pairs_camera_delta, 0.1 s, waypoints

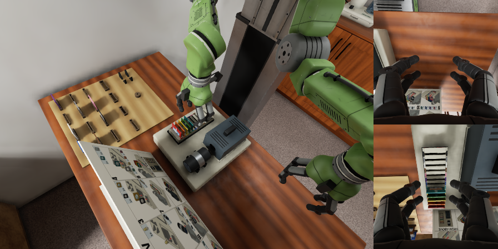R 21 -37 615, -7 55 83, 62 68 -39, 58, tips 19 -38 146, 18 37 147, -18 37 146, -18 -37 147. L 301 169 483, -8 54 84, 62 68 -38, 67, tips 18 41 146, 18 -41 146, -18 -41 146, -18 41 146. Base. Camera 623, 8 -54 -83

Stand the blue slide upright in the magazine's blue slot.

R: position x=-64 y=+4 z=-22 rotation rx=+0.2 ry=+0.1 rz=+0.0 grip=-1 thumb thumb_x=+0 thumb_y=+0 thumb_z=+0 index index_x=+0 index_y=+0 index_z=+0 middle middle_x=+0 middle_y=+1 middle_z=+0 ring ring_x=+0 ring_y=+0 ring_z=+0 | L: position x=+0 y=+0 z=+0 rotation rx=+0.0 ry=+0.2 rz=-0.1 grip=+1 thumb thumb_x=+0 thumb_y=+0 thumb_z=+0 index index_x=+0 index_y=-1 index_z=+0 middle middle_x=+0 middle_y=-1 middle_z=+0 ring ring_x=+0 ring_y=+0 ring_z=+0 | base forward=+0 left=+0 turn_left=+0.0
